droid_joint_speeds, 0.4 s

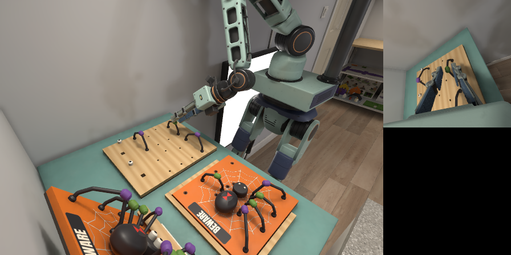R joints 25 45 38 132 -109 69 16, 481 -122 70, 40 -64 -66, -88 -8 -46, 29. Torso joints 417. Camera 848 439 486, -50 -66 -57, -80 60 2

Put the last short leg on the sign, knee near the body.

[0.01, 0.05, -0.05, -0.04, -0.06, -0.02, 0.00, 0.79, 0.000]
